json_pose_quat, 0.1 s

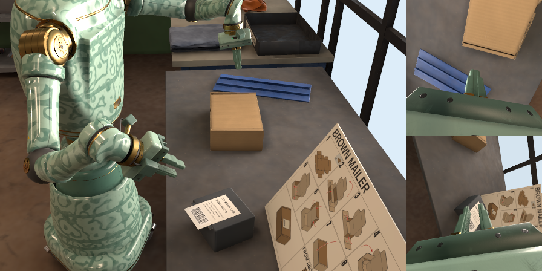R 491 -427 169, 59 51 -63, 62 21 76, 20. L 539 212 161, 19 -6 -98, -96 -23 -17, 0. Base. Camera 736 -1193 794, -19 81 -55, 97 23 0
{"right": {"position": [0.491, -0.427, 0.169], "rotation": [0.131, 0.477, 0.766, 0.411], "gripper": 0.020}, "left": {"position": [0.539, 0.212, 0.161], "rotation": [0.036, -0.778, 0.620, -0.091], "gripper": 0.000}, "base": [0.000, 0.000, 0.000]}

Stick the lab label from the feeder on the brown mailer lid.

{"right": {"position": [0.499, -0.487, 0.156], "rotation": [0.200, 0.399, 0.769, 0.459], "gripper": 0.025}, "left": {"rotation": [0.036, -0.778, 0.621, -0.090]}}
